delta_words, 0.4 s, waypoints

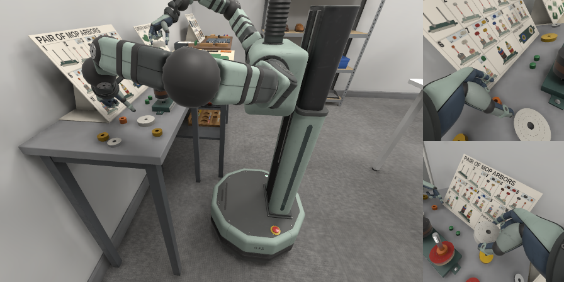R -224 125 915, 2 87 -50, -100 -1 -6, 30, tips 13 10 104, 13 68 105, 6 38 53, -9 36 47. L -295 274 593, 26 87 42, 86 0 -51, 49, tips 13 3 105, 13 -81 106, 5 -36 62, -8 -34 55. Base. Camera 1150, 0 57 82, 100 0 0

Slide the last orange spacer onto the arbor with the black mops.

R right 43 up 5 near 73 ccw 6 tipright 1 close 14t501509499i501490499m500500500r500500500 L left 14 down 19 near 12 cw 1 open 1t500500500i500499500m500500500r500500500 B500500500
